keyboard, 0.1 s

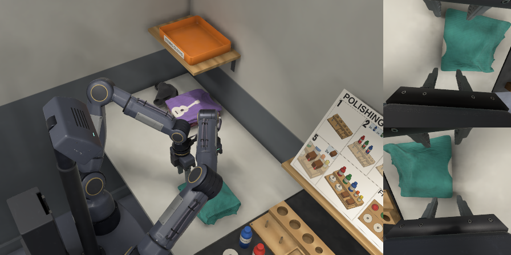R 113 1313 1087, 9 99 -13, -54 16 82, 47. L 8 1314 1019, 9 99 -13, 54 -15 -83, 45. Base. Camera 1404, 2 72 70, 100 -3 0

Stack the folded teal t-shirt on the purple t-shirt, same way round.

R> d1 f4 s1 L> d1 f4
